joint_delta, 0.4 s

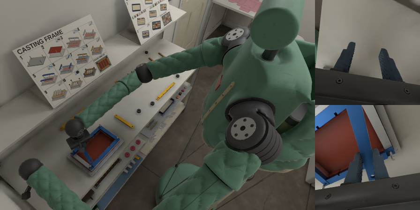R joints 51 10 -73 79 51 -91 -75, 759 130 926, 0 -2 -100, 67 74 -1, 19. L joints 41 39 -47 81 53 -90 -79, 844 360 935, 0 0 -100, 96 -28 0, 46. Torso joints 942. Base. Camera 389 625 2027, 1 -63 -78, -98 -15 12

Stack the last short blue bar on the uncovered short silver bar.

R524440483411514529323481 L500500500502500498502500 B500500500
